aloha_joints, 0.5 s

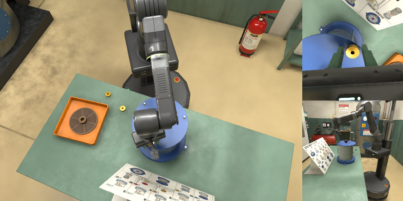R joints 5 41 66 0 73 166, 627 -112 244, 0 0 -100, 16 -99 0, 41. Torso joints 466. Base. Camera 917 -110 1170, -45 4 -89, 20 98 -6
[0.082, 0.715, 1.160, 0.003, 1.267, 2.899, 0.37, 0.466, 0.000, 0.000, 0.000]

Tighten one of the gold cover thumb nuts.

[0.082, 0.712, 1.163, 0.001, 1.269, 2.149, 0.37, 0.466, 0.000, 0.000, 0.000]
